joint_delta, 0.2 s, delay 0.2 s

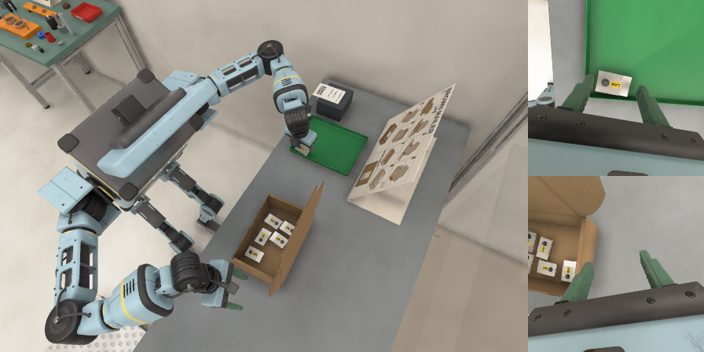R joints 127 45 -78 103 81 -79 32, 605 -181 948, 43 23 -88, 45 -89 -1, 70. L joints 139 67 -102 115 85 -99 132, 468 397 864, 1 25 -97, 100 -7 0, 66. Torso joints 299. Base. Camera 814 -254 1864, -34 39 -86, 82 56 -7

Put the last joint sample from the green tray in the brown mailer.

R501500500500500500500500 L498501464505482535501500 B500500500
